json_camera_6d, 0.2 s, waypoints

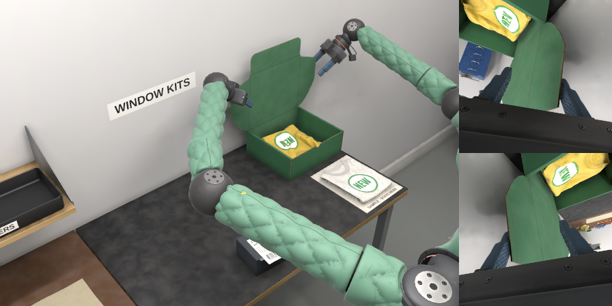R 349 -341 2057, -69 70 20, 34 55 -76, 75. L 38 -187 1853, 39 16 91, -86 -29 42, 75. Base. Camera 1223, -2 -81 -59
{"right": {"position": [0.349, -0.341, 2.057], "rotation": [0.642, 0.457, 0.616, 0.337, 0.554, -0.761], "gripper": 0.075}, "left": {"position": [0.038, -0.187, 1.853], "rotation": [-0.331, 0.943, -0.021, -0.860, -0.292, 0.419], "gripper": 0.075}, "base": [0.000, 0.000, 0.000]}

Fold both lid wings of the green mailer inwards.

{"right": {"position": [0.349, -0.341, 2.056], "rotation": [0.640, 0.453, 0.621, 0.337, 0.561, -0.756], "gripper": 0.072}, "left": {"position": [0.039, -0.187, 1.853], "rotation": [-0.331, 0.943, -0.021, -0.860, -0.292, 0.419], "gripper": 0.072}, "base": [0.000, 0.000, 0.000]}
